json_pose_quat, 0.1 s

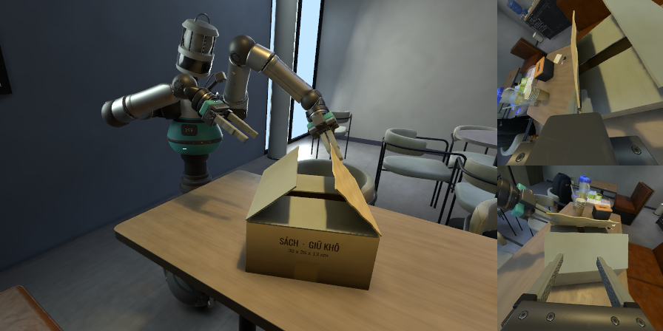R 452 263 259, 30 81 -51, 95 -30 7, 66. L 422 508 201, 77 25 -58, -16 -81 -56, 4. Camera 1171 307 432, -94 -5 -34, -7 100 3
{"right": {"position": [0.452, 0.263, 0.259], "rotation": [0.267, -0.691, -0.527, -0.418], "gripper": 0.066}, "left": {"position": [0.422, 0.508, 0.201], "rotation": [0.234, -0.868, 0.197, -0.391], "gripper": 0.004}}

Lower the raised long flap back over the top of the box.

{"right": {"position": [0.448, 0.253, 0.268], "rotation": [0.267, -0.691, -0.527, -0.417], "gripper": 0.073}, "left": {"position": [0.424, 0.543, 0.199], "rotation": [0.230, -0.866, 0.210, -0.391], "gripper": 0.000}}
